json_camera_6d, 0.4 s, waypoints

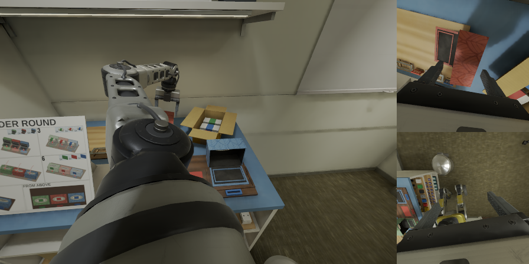R 352 156 -139, 0 81 58, 31 55 -77, 110. L -167 -105 731, -20 81 55, 98 11 19, 88. Base. Head 72 35. Camera 475, 0 -81 -58
{"right": {"position": [0.352, 0.156, -0.139], "rotation": [0.950, -0.182, 0.255, 0.314, 0.551, -0.773], "gripper": 0.110}, "left": {"position": [-0.167, -0.105, 0.731], "rotation": [-0.089, -0.576, 0.812, 0.976, 0.114, 0.188], "gripper": 0.088}, "base": [0.000, 0.000, 0.000], "head": [1.251, 0.619]}

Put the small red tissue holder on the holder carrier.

{"right": {"position": [0.352, 0.156, -0.139], "rotation": [0.949, -0.182, 0.255, 0.314, 0.551, -0.773], "gripper": 0.110}, "left": {"position": [-0.169, -0.069, 0.760], "rotation": [-0.098, -0.582, 0.807, 0.975, 0.107, 0.196], "gripper": 0.088}, "base": [0.000, 0.000, 0.000], "head": [1.251, 0.619]}
